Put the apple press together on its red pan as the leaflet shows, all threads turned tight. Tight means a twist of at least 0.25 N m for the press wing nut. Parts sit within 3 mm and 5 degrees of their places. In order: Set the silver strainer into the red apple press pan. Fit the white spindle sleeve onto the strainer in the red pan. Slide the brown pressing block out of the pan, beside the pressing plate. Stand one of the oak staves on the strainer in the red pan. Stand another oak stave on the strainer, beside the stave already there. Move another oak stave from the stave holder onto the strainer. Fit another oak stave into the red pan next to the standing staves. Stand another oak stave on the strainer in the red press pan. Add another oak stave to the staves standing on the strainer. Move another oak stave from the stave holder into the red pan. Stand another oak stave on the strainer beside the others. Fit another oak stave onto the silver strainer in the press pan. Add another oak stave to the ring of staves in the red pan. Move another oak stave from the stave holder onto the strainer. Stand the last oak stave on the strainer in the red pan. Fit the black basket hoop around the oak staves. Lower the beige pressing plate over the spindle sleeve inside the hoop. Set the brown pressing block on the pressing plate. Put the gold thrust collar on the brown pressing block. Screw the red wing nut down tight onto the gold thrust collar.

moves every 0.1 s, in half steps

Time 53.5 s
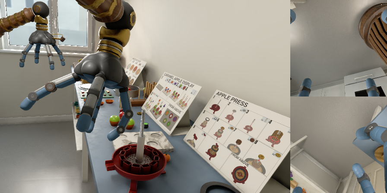C516 R471550363484590459597522511180t500358658i557500679m500558679r360500661e439461300 L362544539500600500572500430195t500610679i610500679m500390679r390500679e266517532

R505518564486468508500e520490612
R507518563487468505500e514488615
R505516564487468505500
R505518564485468506500
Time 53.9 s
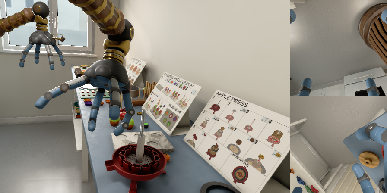C516 R473554377490584446590531531180t500358658i557500679m500558679r360500661e442460324 L362544540500600500572500430195t500610679i610500679m500390679r390500679e266517532

R504518562484466505500
R504518562485466502500e496520603
R504518562484466500500e489516599
R504518562484466500500e485520597
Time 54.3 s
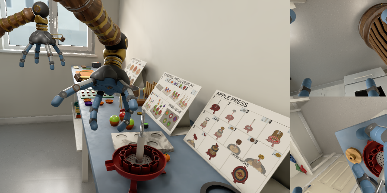C516 R476558391502576435578539548180t500358658i557500679m500558679r360500661e441465345 L362544539500600500572500430195t500610679i610500679m500390679r390500679e266517532

R503518561484468500500
R503518561483466499500
R503520561485466498500
R503520561485466498500
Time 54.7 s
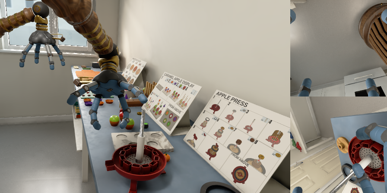C516 R477562404516568429566546560180t500358658i557500679m500558679r360500661e437471364 L361544539500600500572500430195t500610679i610500679m500390679r390500679e266517532

R503518561483466499500e467524585
R503520561483466499500e463526582
R503524561485466498500e463532578
R503534556485468498500e463548564
